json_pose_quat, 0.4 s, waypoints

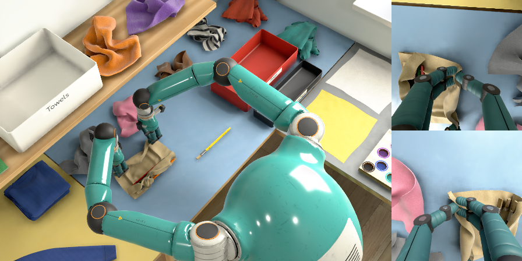R 608 -39 30, -1 1 -100, -100 5 1, 0, tips 0 -5 143, 12 6 145, -12 6 145. L 602 144 37, 0 0 -100, 100 0 0, 0, tips 0 6 143, 12 -7 145, -12 -8 145. Base. Camera -264 627 1614, 39 -41 -82, -76 -65 -4
{"right": {"position": [0.608, -0.039, 0.030], "rotation": [0.000, 0.690, -0.723, -0.005], "gripper": 0.000, "thumb": [0.000, -0.005, 0.143], "index": [0.012, 0.006, 0.145], "middle": [-0.012, 0.006, 0.145]}, "left": {"position": [0.602, 0.144, 0.037], "rotation": [0.001, 0.708, 0.706, 0.000], "gripper": 0.000, "thumb": [0.000, 0.006, 0.143], "index": [0.012, -0.007, 0.145], "middle": [-0.012, -0.008, 0.145]}, "base": [0.000, 0.000, 0.000]}

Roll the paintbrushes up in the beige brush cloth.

{"right": {"position": [0.612, -0.039, 0.021], "thumb": [0.000, 0.004, 0.138], "index": [0.012, -0.003, 0.141], "middle": [-0.012, -0.002, 0.142]}, "left": {"position": [0.607, 0.143, 0.031], "rotation": [0.002, 0.708, 0.706, 0.001], "thumb": [0.000, -0.001, 0.140], "index": [0.012, -0.001, 0.143], "middle": [-0.012, -0.001, 0.142]}}
